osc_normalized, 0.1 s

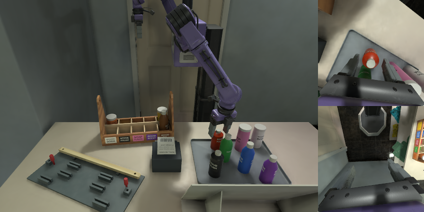R 345 -48 421, 0 0 -100, -13 99 0, 94. L -55 565 98, 5 -15 -99, -95 -33 0, 67. Base. Camera 206 1292 640, 1 -87 -49, -100 -1 -1

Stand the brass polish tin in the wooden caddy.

[0.000, 0.000, 0.000, 0.000, 0.000, 0.000, -1.00, 0.001, -0.001, -0.025, 0.000, 0.000, 0.000, -0.42, 0.000, 0.000, 0.000]
